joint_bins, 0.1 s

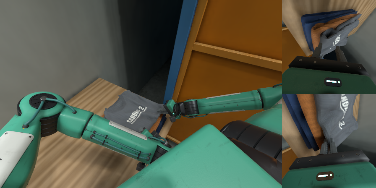R joints -26 84 -17 123 -165 16 -39, 449 -386 894, 66 34 -67, 59 31 74, 9. L joints 83 -22 -119 109 35 -96 69, 354 -209 949, 72 -18 -67, 68 36 63, 47. Torso joints 729. Base. Head -32 46. Camera 122 -46 1521, 59 -36 -72, -52 -85 0

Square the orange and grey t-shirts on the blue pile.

128 128 128 128 128 128 128 13 121 129 128 123 121 126 122 109 128 128 128 128 128 128
